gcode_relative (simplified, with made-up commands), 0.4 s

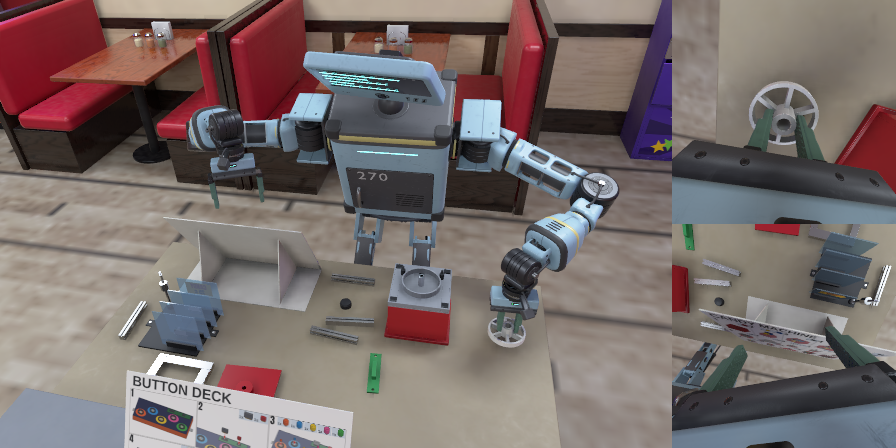R 375 -372 346, 16 7 -98, 42 -91 0, 110. L 433 364 59, 0 0 -100, 4 -100 0, 31. Base. Camera 1418 174 1074, -78 -21 -58, -23 97 -5

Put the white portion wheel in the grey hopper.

T2 G91 G1 X-2.8 Y-14.7 Z45.4 A0.0 B0.0 C-3.8 S0.0
